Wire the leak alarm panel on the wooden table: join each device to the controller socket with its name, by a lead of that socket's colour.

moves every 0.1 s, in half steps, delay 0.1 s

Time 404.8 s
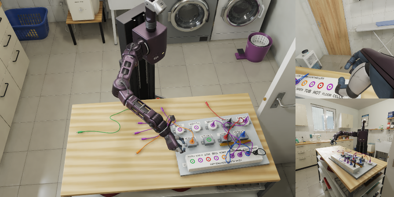C552 R537808418578563503504500400012t515522591i514557592m506537563r492534556l482533550e453773487

R480498585491464505500
R480498585491462505500
R481498584491460505500
R481498584491460505500
R481498584491460505500
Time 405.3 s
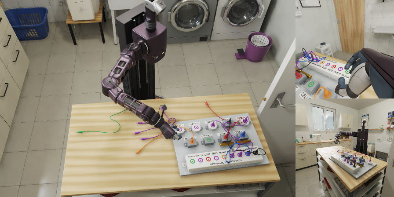C552 R531808438572567520532494406012t515522591i514557592m506537563r492534556l482533550e439775491

R481498584491460505500
R481498584490458506500
R481498584490458506500
R481498584493460507500
R483500583493460507500
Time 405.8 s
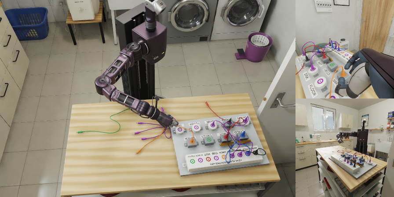C552 R526808458559572537562489422012t515522591i514557592m506537563r492534556l482533550e430778496

R483498583491460505500
R483500583491460505500
R483498583493460507500
R483498583493460507500
R483498583491460505500
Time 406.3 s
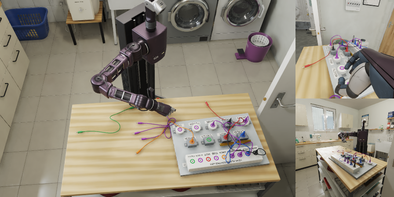C552 R521808479540578548584488448012t515522591i514557592m506537563r492534556l482533550e424778500

R484502580491460505500
R486510572491460505500
R488520561493460507500
R492538545493462507500
R497554530493462507500
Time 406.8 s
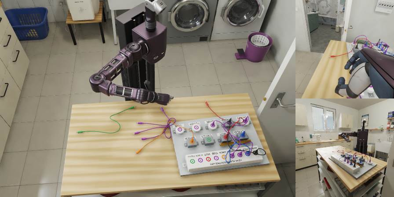C552 R516810497519583552597490480012t515522591i514557592m506537563r492534556l482533550e423778501

R501570516491462505500
R504578507491462505500
R504584502491460505500
R504584502490462506500
R504582502490464506500e553504472
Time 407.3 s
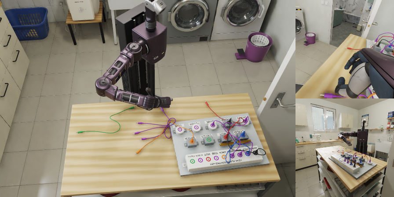C552 R515827501499587549599494513012t515522591i514557592m506537563r492534556l482533550e431782495

R504580502491468505500e551502476
R503566501493474504500
R501556502495480503500
R501538502497488502500
R501524502
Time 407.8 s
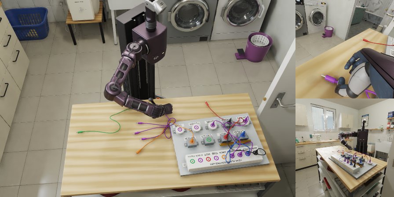C552 R515845501483589542592499538012t515522591i514557592m506537563r492534556l482533550e443784490

hold
hold
R501500502
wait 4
R501500502
hold
hold
hold
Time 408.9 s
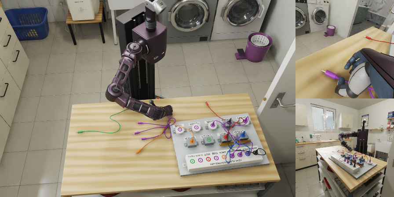C552 R515849500482590540592500540012t515522591i514557592m506537563r492534556l482533550e444786489

R496502509t499502499i500498499
R493506516500498500500t500505498i501494498m500500498r500500498l500500499
R489512523t500502499i500497499m500499500r500500499l500501500
R488518526497498499500t501506498i501494498m500500498r500500498l500500498
R492522521t500498501i500502501m500500501r500500501l500500501
R496524512
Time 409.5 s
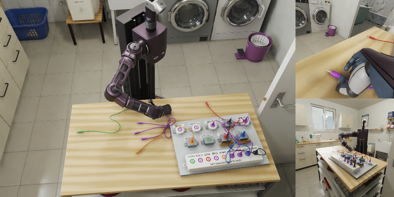C552 R513851504482590540591500541005t515526590i515552590m506536562r492534554l482533549e442786490

R500520504
R501514502
hold
R501504502
hold
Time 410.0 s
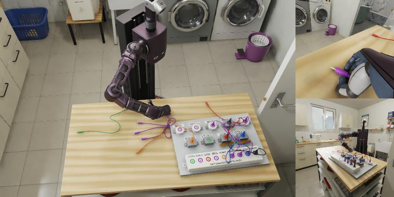C552 R513855505482590539591500541009t515524590i515555591m506537562r492534555l482533550e443788490

Ri499501501
hold
R501502502t499505501i500496501
R500500500
Ri501495500
Ri501495500
R501500502i500497500
Rt500500498i501497498m500500499r500500499l500500499
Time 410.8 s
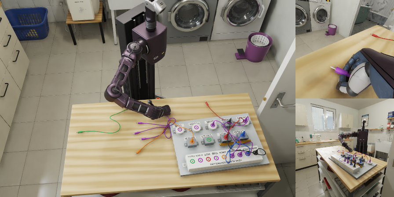C552 R513855505482590539591500541003t515528591i515550592m506537562r492534555l482533550e443788490

Rt500505496i501493495m500500497r500500497l501500498
Rt501508495i502491494
Rt501506498i501494498m500500497l501500498
Rm500500497r500500498l501500498
R499490503t500506498i500494498r500500498
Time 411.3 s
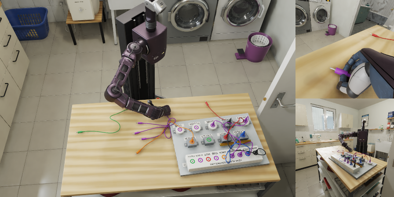C552 R513855505482590539591500541001t515528589i516548590m506537559r492534553l483533548e443788490

R502480503i501493497m500500497r500500498l500500498
R508468505503506501500t500508497i501492496r500500498l500500498
R515460505504512500500t501508497m500500498r500500498
R527456509504520500500m500500498r500500498l500500498
R540454515506526499500e499480498
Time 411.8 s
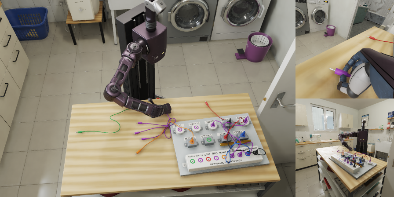C552 R514850506484590541593500538001t514528590i515547591m506537555r492534550l482533545e441786491

R556458519509532499500
R566464523509536499500m500501498r500501499l500501499
R568470524509536499500
R570470525511536498500
R572470526511538498500r500501499l500501499
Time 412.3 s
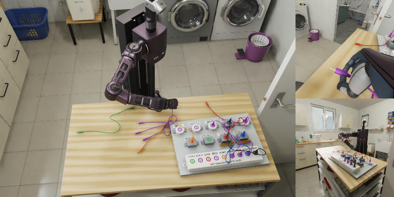C552 R528840510496587549599498512002t514528590i515547591m506538553r492534548l482534543e444783489

R571470524509540499500
R570468523509538499500t501509496
R570466523511538498500r499501499e549452489
R571464520511538498500t501508496e558444491
R570464518509538499500e557458493
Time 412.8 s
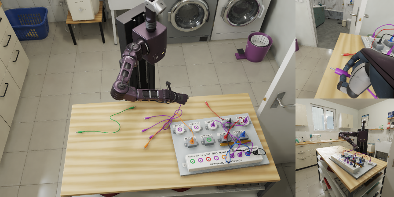C552 R546833515514582555598497480001t514528590i515547591m506538552r492535547l482535543e454777486

R570462518509538499500
R569460514511538498500
R569460509511536498500
R566462509508530498500t501510495i502490495
R559466508504520500500t501509496i502491496
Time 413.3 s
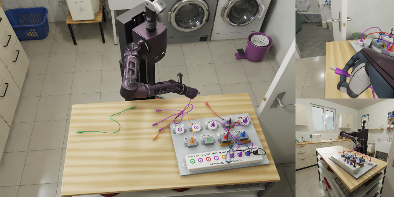C552 R563823518531578555587500451001t514528590i515547591m506538552r491536547l482535542e467774485

R549472507502514499500t501508497i501493497
R535480507i501493496
R522488505
R509494504
hold
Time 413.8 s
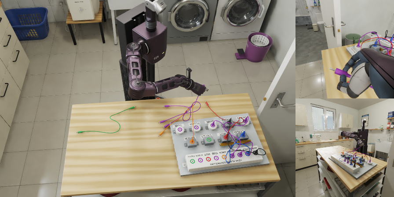C552 R574817519537576553581500442002t514528590i516547592m506538552r491536547l482535542e477774485

hold
hold
hold
R493498500500496500500
R482496497503490501500e478482499
R465494493503484501500e462472500
